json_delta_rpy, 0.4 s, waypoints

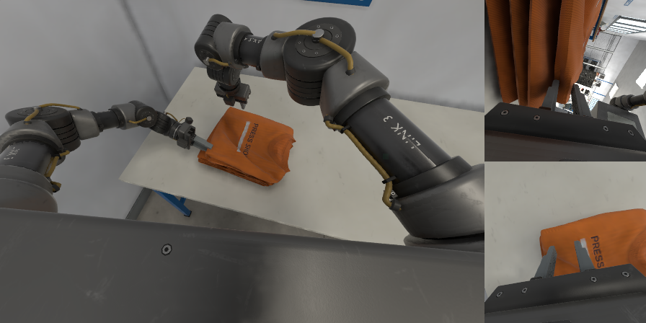R 642 70 181, 39 -12 -91, -29 -96 0, 36. L 489 172 87, -27 -91 -31, -8 -30 95, 25. Base. Head 5 60. Camera 117 7 646, 50 4 -87, 9 -100 0

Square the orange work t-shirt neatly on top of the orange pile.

{"right": {"position": {"x": 0.1, "y": -0.2, "z": 0.0}}, "left": {"position": {"x": 0.2, "y": 0.7, "z": -2.1}, "rotation": {"roll": 0.0, "pitch": 0.0, "yaw": 0.2}, "grip": 0.15}, "base": {"forward": 0.2, "left": 0.0, "turn_left": 0.0}, "head": {"pan": -0.1, "tilt": 0.0}}
